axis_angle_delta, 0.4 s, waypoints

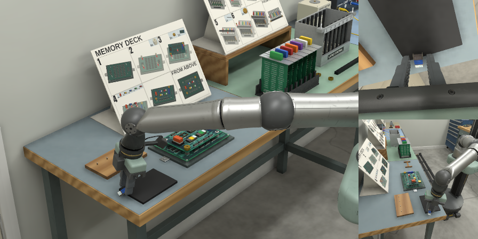R 697 337 29, 20 -1 -98, -77 62 -16, 26. Base. Camera -7 1537 1004, 36 -80 -48, -92 -40 -2

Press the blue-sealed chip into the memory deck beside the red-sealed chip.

rotation: 0.06 -0.05 1.00 0.2; gripper: 0.0
base: 0.0 0.0 0.0
